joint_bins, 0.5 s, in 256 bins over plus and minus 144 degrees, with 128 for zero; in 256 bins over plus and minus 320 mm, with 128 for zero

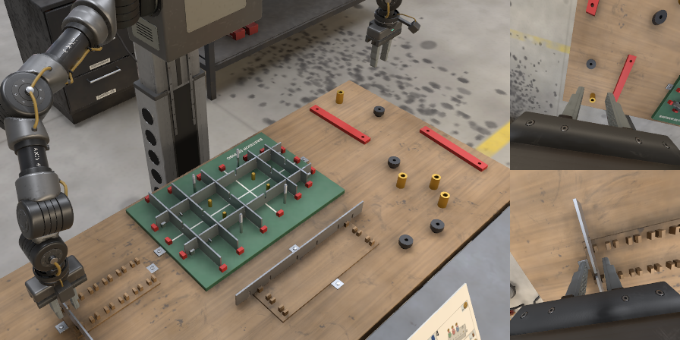R joints 81 69 -121 57 -54 17 -92, 406 -711 40, 0 0 -100, 5 100 0, 28. L joints 113 56 -122 123 -72 3 -27, 422 379 205, 0 0 -100, -1 -100 0, 40. Torso joints 841. Base. Camera 1211 -936 1124, -52 52 -68, 71 71 1

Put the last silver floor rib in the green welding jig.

127 127 128 127 129 129 128 0 128 128 128 128 128 128 128 92 128 128 128 128
